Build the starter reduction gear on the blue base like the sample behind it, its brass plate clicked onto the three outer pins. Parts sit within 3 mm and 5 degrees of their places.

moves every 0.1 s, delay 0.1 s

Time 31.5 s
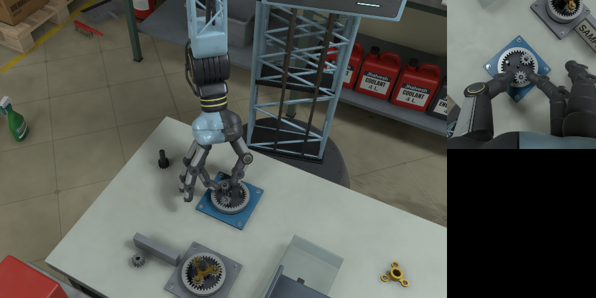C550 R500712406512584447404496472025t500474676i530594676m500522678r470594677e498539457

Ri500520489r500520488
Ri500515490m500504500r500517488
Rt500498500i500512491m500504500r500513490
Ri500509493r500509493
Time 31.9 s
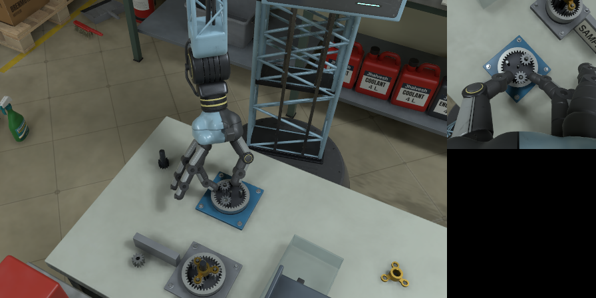C550 R500712406512584447404496472032t500471676i530615665m500526678r470615665e498539457

Ri500506495m500504500r500505496
Rt500498500
Rt500498501
Rt500499500m500500501r500501499
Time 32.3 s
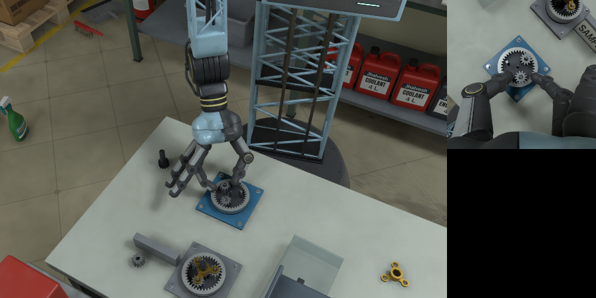C550 R500712406512584447404496472036t500471675i530622659m500530678r470624658e498539457

Rt500505499i500502498m500491498r500497502
R501499500t500511497i500499501m500482495r500493506
R501497500t500499500i500505496m500500501r500502499
R500491500t500495501i500505496m500506502
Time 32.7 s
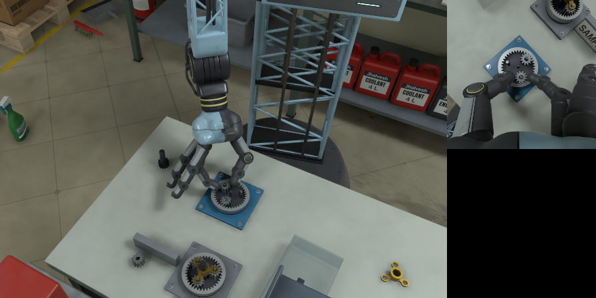C550 R500711406512584447404496472019t500476674i530619662m500519675r470620661e498539457

R499488500i500505496e503490508
R499492500e502493505
Re500498501
Ri500502498
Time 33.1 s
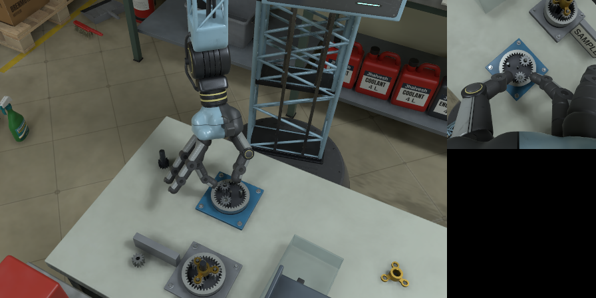C550 R500708407512584447404496472034t500470675i530623659m500527678r470624657e499535459

R500499500
R500496500
R500493500
R499486500
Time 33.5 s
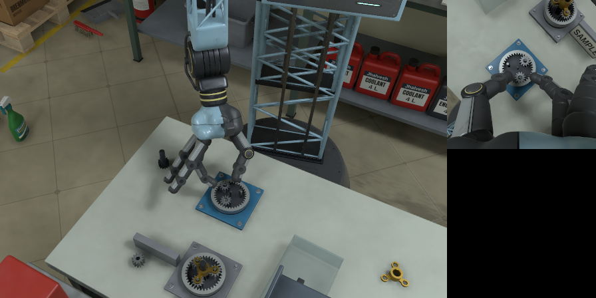C550 R500707406512584447404496472034t500470675i530623659m500527678r470625657e499535459

R497481497
R489483490500501500500
R481488481501504500500
R475494474503509500500
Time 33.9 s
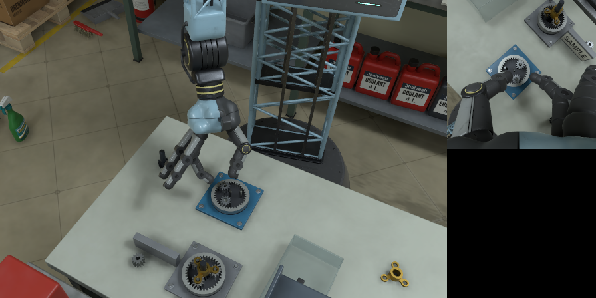C550 R495700402510584447403496475034t500470675i530623659m500527678r470625657e498530466

R473498473505513500500
R476499474506516500500
R477499476506517500500
R478499477506518500500
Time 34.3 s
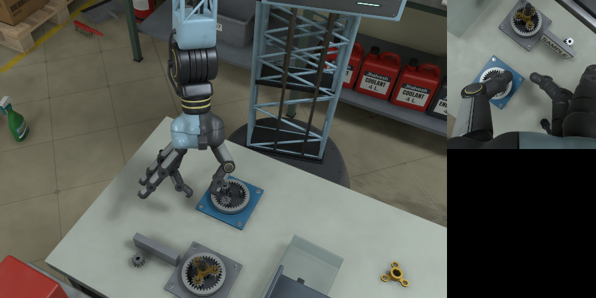C550 R486699392501588452400498493034t500470675i530623659m500527678r470625657e498531465

R479499476506518500500
R479499476506518499500
R479499477506517499500
R478499477506517499500
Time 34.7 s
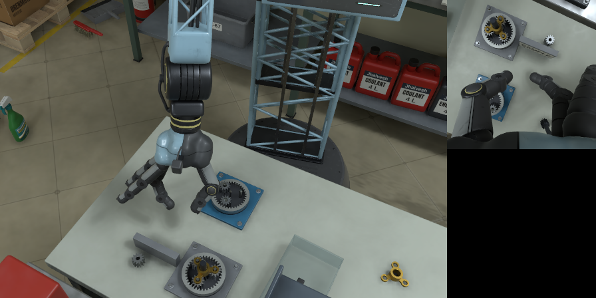C550 R475699382490592463403499522034t500470675i530623659m500528678r470625657e498534461

R478499476506517498500e495514490
R478500476506517497500e491516491
R476500477505517497500e492518490
R475501475504517497500e491521488
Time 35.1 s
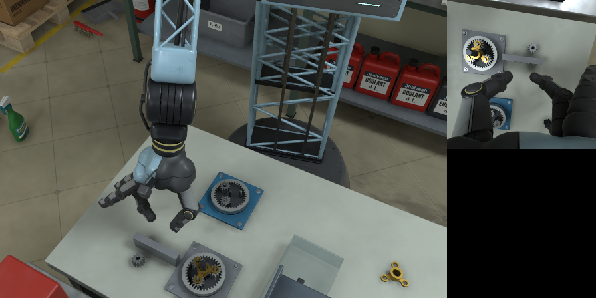C550 R465699372487596474411500546034t500470675i530623659m500528678r470625657e495541457

R475503474504514498500e490524487
R477507477503510499500
R482512483501505499500
R490512490500502500500
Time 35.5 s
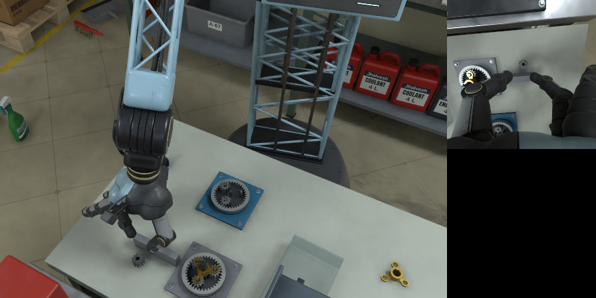C550 R456702363486597481420500560034t500470675i530623659m500528678r470625657e491549452

R495510496
R499506498
R500503499
hold
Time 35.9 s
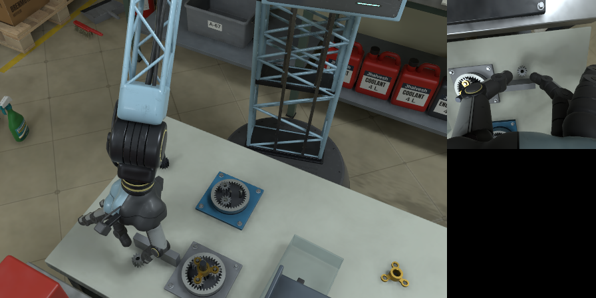C550 R454705361486597481420500560034t500470675i530623659m500528678r470625657e490555450

R500500501
hold
hold
R500502500497502503500
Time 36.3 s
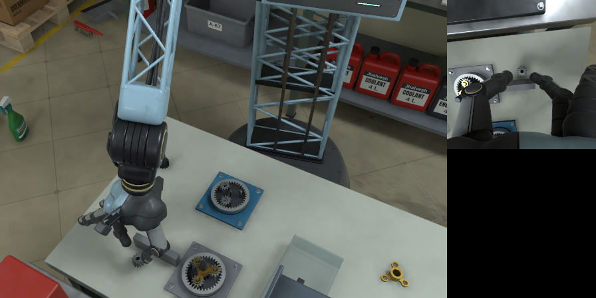C550 R454705361485597481420500560034t500470675i530623659m500528678r470625657e490555450

R500504501495504505500
R502504501494505507500e526491486
R501503501493505507500e533492482
R501503501493504507500
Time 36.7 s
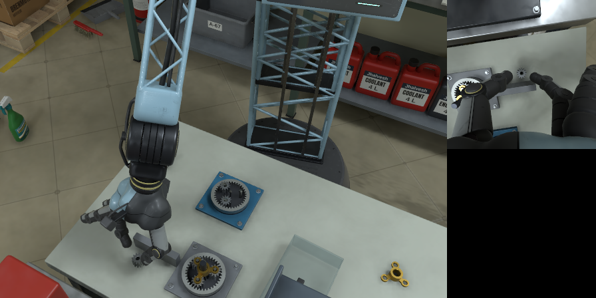C550 R454707361477594475423499564034t500470675i530623659m500527678r470625657e496552446

R501503501494504507500
R502503500495504507500
R501503501496504507500
R500503501495504507500
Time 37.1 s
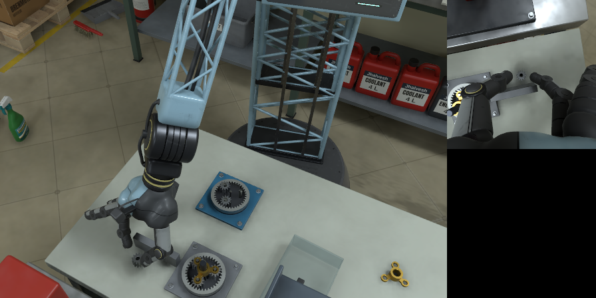C550 R454708361468589468427498569034t500470675i530623659m500528678r470625657e514551436

R501503501495504507500
R500507500497503505500
R499513499498502503500
R498518500
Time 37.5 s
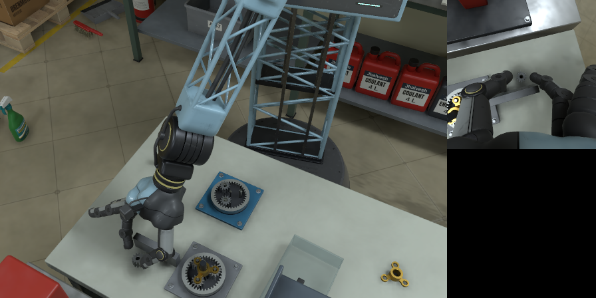C550 R454711361460584464431497572034t500470675i530623659m500528678r470625657e535558425

R500518500
R501513500
R500507501
hold
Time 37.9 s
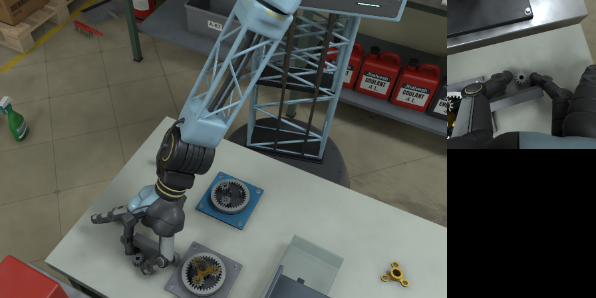C550 R454717361459584464431497572034t500470675i530623659m500528678r470625657e536562422

hold
R500501500
hold
Ri500502498
Rt500503500m500496500
Rt500504500
Rm500496500
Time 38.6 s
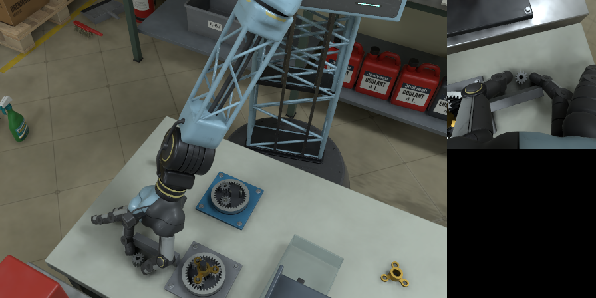C550 R454717361459584464431497572031t500471675i530622659m500526678r470625657e536563422

Rt500504500m500501500
Rt500504500
hold
Rt500504500
Rt500504500
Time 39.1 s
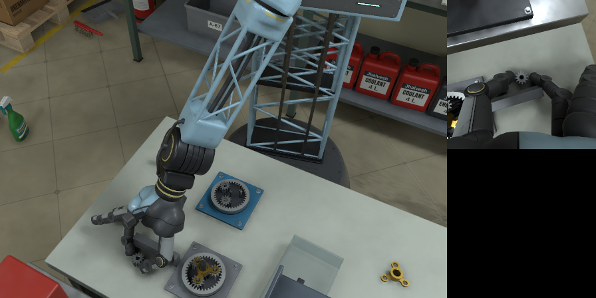C550 R454717361459584464431497572028t500475675i530622659m500526678r470625657e536563422

Rt500504500
Rt500504500
Rt500504500
Rt500501500
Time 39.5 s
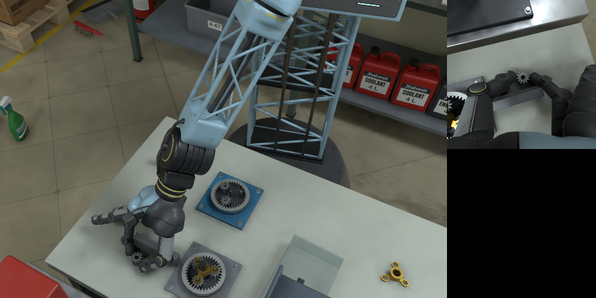C550 R454717361459584464431497572025t500478676i530622659m500527678r470625657e536563422

Rt500503499i500502498m500493498r500499501
Rt500508497i500498501m500484495r500494505
Rt500513495i500494505m500477492r500493506
Ri500493506m500479493r500493506
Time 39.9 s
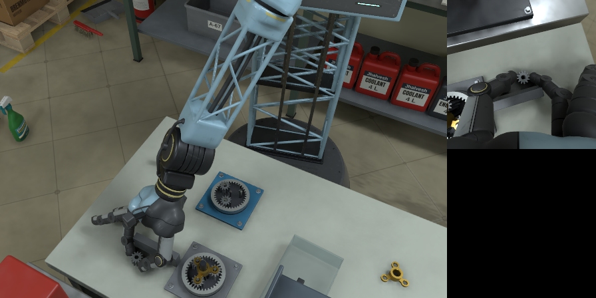C550 R454717361459584464431497572022t500480675i530620661m500525677r470623658e536563422

Rt500512496i500494504m500482494r500492506
Rt500513495i500495504m500480493r500492506
Ri500495503r500492506
Ri500494504r500492505
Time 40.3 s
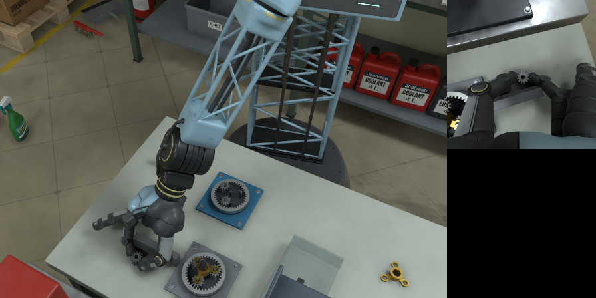C550 R454717361459584464431497572020t500480675i530611668m500524677r470613666e536563422

hold
R500499500i500495503r500497502
R500496499i500497501r500494504
R500490499
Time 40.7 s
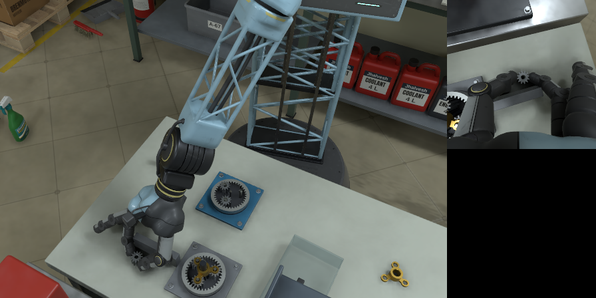C550 R454717361459584465431497572020t500480675i530605672m500524677r470608670e536563422

R501483500t500510497i500497501m500484495r500497502
R504475503500501500500t500506498i500494503m500491497r500499500
R507468505500502500500t500505499i500494503m500492498
R515467510501503500500t500506498i500495502m500490497
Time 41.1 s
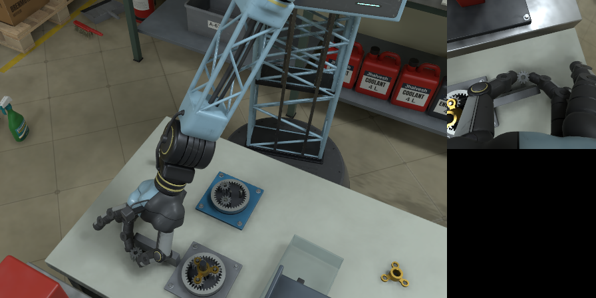C550 R454710362459584465431497573021t500480675i530600674m500524678r470603673e537557425

R525471517501505500500t500508497i500497501m500487496r500497501
R534480522500508500500t500510496i500498501m500485495r500496502
R540490525501511501500t500511496m500483494r500495502
R543497528501513501500t500512495m500480493r500495502
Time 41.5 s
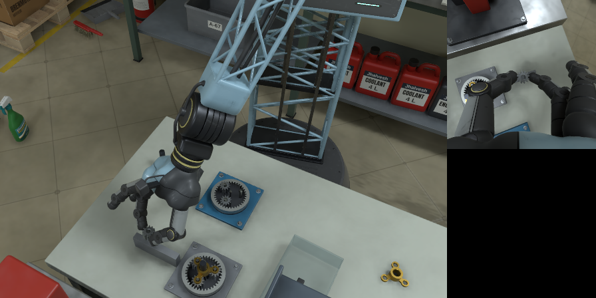C550 R464698368456584468437497577021t500480675i530595676m500524678r470601674e549546429

R544500529501513500500t500513495m500479492
R544500530501513500500r500497501
R544500530501513500500
R545501529502512500500
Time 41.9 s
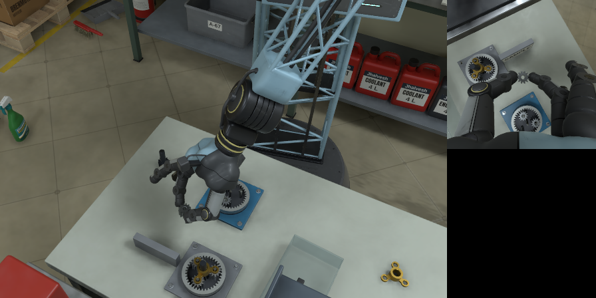C550 R485697382451584478454497589020t500481675i530595676m500524678r470595676e580544431

R545501529502512501500e559506510
R542501528501511501500e557508512
R539501526501508500500e549505514
R530506521501505500500
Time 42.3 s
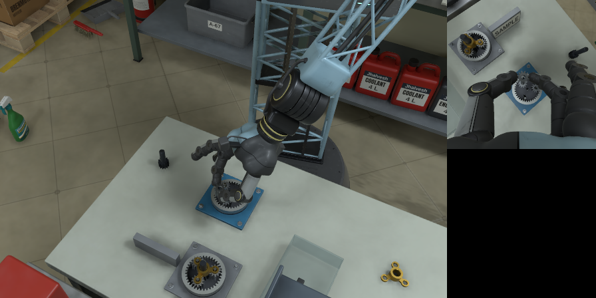C550 R503698394448584487469496595020t500481675i530595676m500524678r470594676e602546436

R520513514501503500500
R511516508
R505513503
R501509502t500511496m500482494
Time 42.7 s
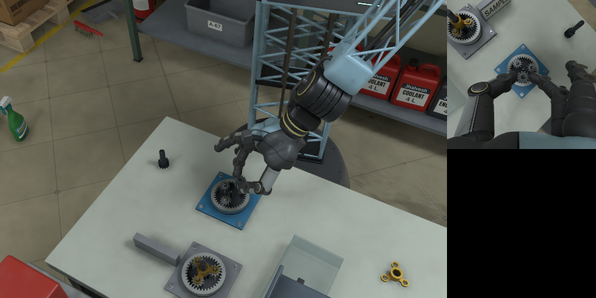C550 R511702400447584489473495596020t500481675i530595676m500524678r470594676e608549437

R500505500t500507498i500499500m500489497r500499501
Rt500505498m500491497
hold
hold
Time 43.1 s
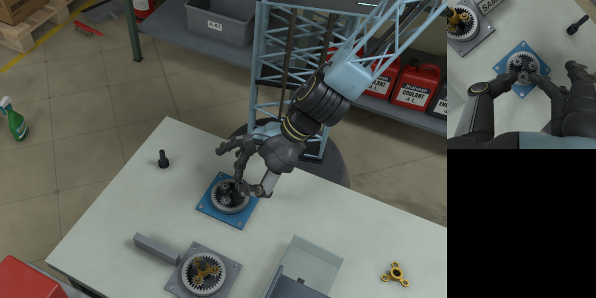C550 R511705400447584490473495596021t500480675i530594677m500524678r470594677e608552435

R500502499i500501500r500501500
R500505498
R499509499
R499511500500501500500
R499511500
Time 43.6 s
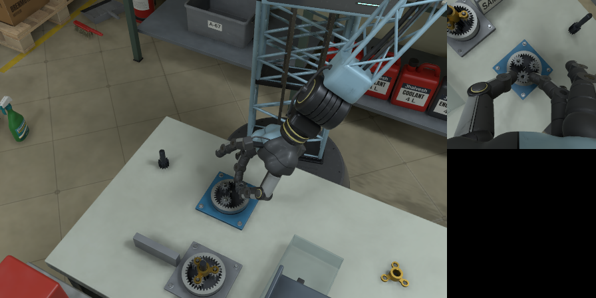C550 R511707399447584490473495596021t500480675i530595676m500524678r470595677e608553434

R500508500
R500505500
hold
R500501500
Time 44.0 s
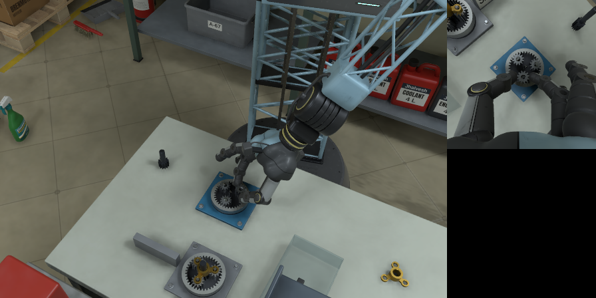C550 R511710399447584490474495596021t500480675i530595677m500524678r470595677e608557432

hold
hold
hold
Rt500503499m500495499
Rt500499500m500499500
